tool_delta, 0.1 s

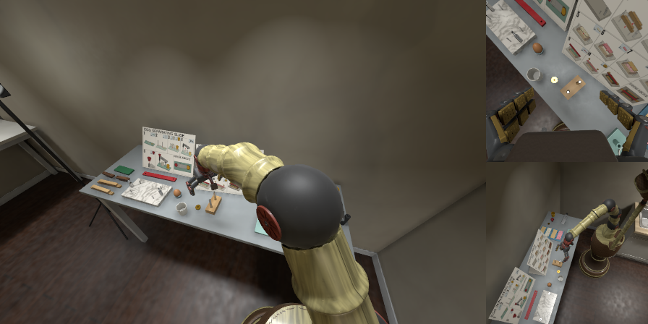R -182 632 521, -19 94 29, 83 0 55, 132. Camera 862, 0 67 74, 100 0 0

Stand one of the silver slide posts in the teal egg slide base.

R495500513
